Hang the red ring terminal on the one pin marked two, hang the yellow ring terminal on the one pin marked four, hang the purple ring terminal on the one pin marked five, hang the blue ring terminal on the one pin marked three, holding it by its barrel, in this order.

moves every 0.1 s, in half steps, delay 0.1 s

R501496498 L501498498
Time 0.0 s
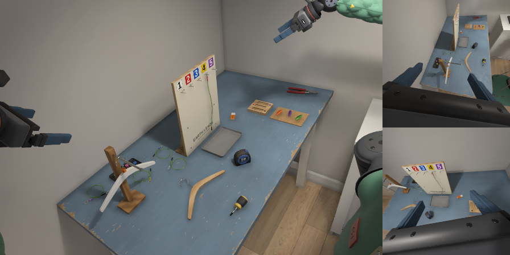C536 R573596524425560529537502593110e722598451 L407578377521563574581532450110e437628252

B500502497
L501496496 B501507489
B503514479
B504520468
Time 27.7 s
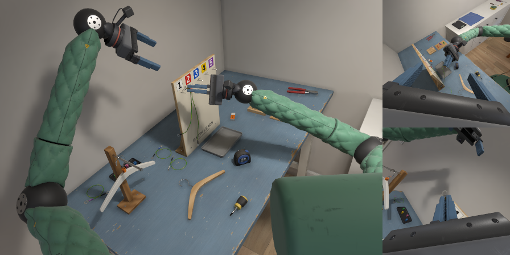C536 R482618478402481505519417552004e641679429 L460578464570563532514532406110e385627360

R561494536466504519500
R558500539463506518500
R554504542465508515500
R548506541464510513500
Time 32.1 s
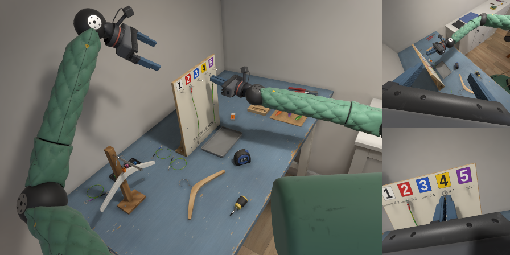C536 R503635527420484558559500581004e655653430 L460578464570563532514531406110e385627360

R485498506
R487500505
R487500505
R490498503
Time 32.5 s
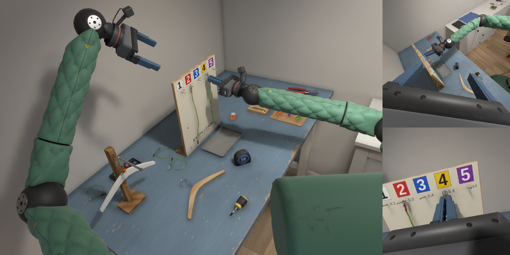C536 R501636529420484558559500581004e653654431 L460578464570563532514531406110e385627360

hold
hold
hold
hold
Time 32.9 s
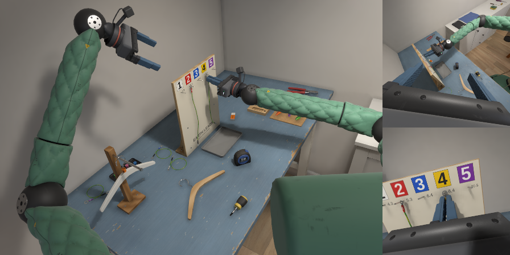C536 R500636529420484558559500581004e652654431 L460578464570563532514531406110e385627360

hold
hold
hold
hold
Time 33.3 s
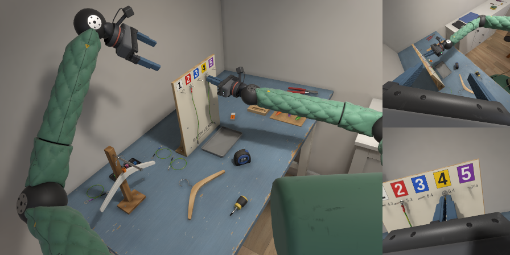C536 R500636529420484558559500581004e652654432 L460578464570563532514531406110e385627360

R499496496500500500518
hold
hold
R499494496
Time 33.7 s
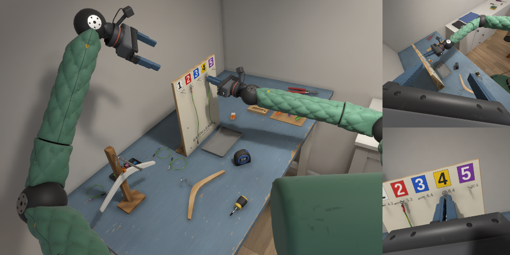C536 R500637529420484558559500581016e652655431 L460578464570563532514531406110e385627360

hold
hold
hold
hold
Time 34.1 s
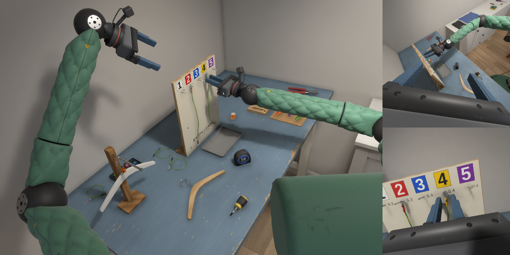C536 R500636529420484558559500581022e652654431 L460578464570563532514531406110e385627360

R513496486500500500503 L483516492499498498488
R529498476500500500506 L465536486497496497477
R554502461499500496500 L450554482490488494500
R571506455496500493503 L446556481486482493477
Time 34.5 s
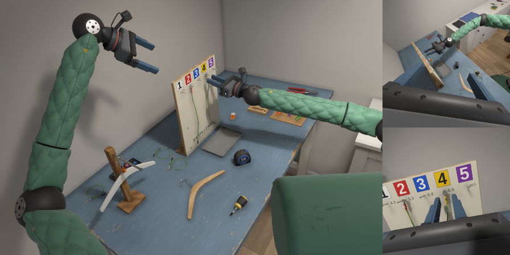C536 R503637527420484558559500581028e655654430 L457582463571563532516530406098e383631357

R588510465493500487500 L448558483481476490500
R592518482487500483503 L452552483478472487489
R588520496487500481500 L457546486476472488500
R581522500487500483503 L460540488476472488488
